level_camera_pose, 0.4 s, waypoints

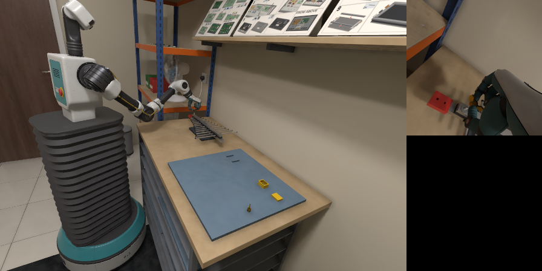R -25 431 1336, 5 100 2, 90 -6 43, 3, tips 18 33 107, 19 57 108, 6 45 63, -10 43 56, -22 42 51. Base. Camera 542, 4 42 91, 100 -9 0
R494608584505600502590494543003t500500500i500500500m500500500r500500500l500500500 B500500500

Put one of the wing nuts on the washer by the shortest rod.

R494610584505600502590494543000t499504498i501494497m500499500r500499500l501499501 B500500501
